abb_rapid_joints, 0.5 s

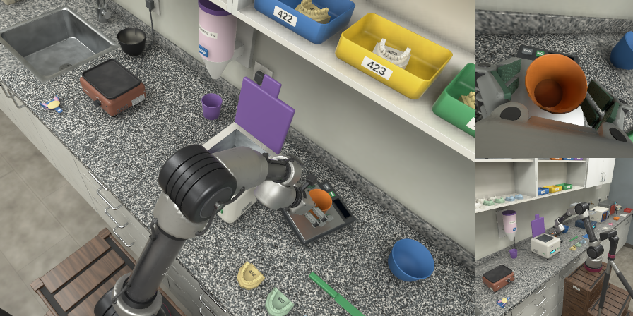R joints 5 22 111 88 -17 108, 874 -213 85, 67 -36 -65, -47 -88 0, 110. Camera 216 -355 1073, 49 36 -80, 68 -73 9
MoveAbsJ [5.2,22.3,111.3,87.8,-17.3,107.5], vmax, fine, tool0;
g_MoveTo 109.9;

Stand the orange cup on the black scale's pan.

MoveAbsJ [4.9,19.6,113.1,90.9,-17.5,104.5], vmax, fine, tool0;
g_MoveTo 111.6;
